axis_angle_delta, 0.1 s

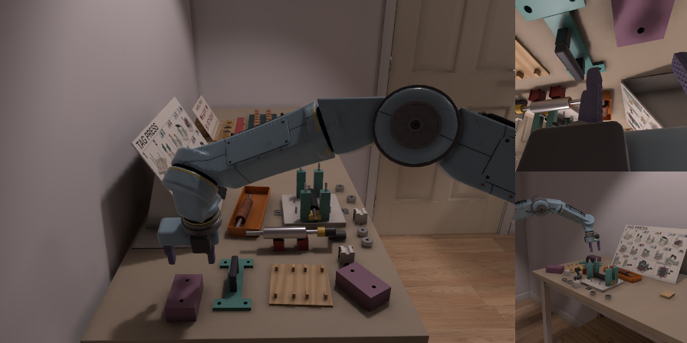R 676 352 90, 19 -14 -97, 58 81 0, 63. Base. Camera 127 605 529, 76 -51 -41, -57 -82 -3

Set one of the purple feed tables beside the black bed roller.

position: -0.6 2.2 -1.3; rotation: 0.90 0.44 -0.01 0.3
base: 0.0 0.0 0.0
